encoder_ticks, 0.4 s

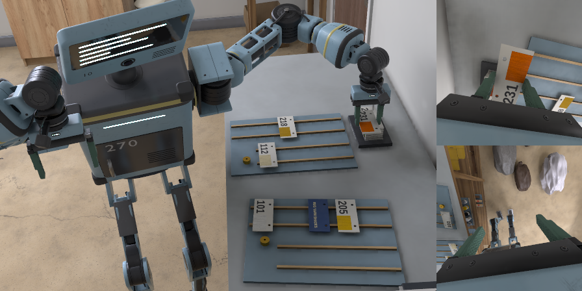R joints 141 37 -70 106 -60 115 -101, 398 -167 363, 0 0 -100, 0 -100 0, 110. L joints 95 127 -82 97 103 -78 -46, 153 715 114, 1 0 -100, -27 -96 0, 55. Torso joints 395. Base. Camera 1407 1 1088, -79 14 -59, 24 97 -9
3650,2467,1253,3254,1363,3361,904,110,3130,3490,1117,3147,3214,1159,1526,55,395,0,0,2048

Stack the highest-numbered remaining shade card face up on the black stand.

3649,2467,1252,3254,1362,3361,903,110,3147,3556,1060,3079,3234,1166,1397,47,395,0,0,2048
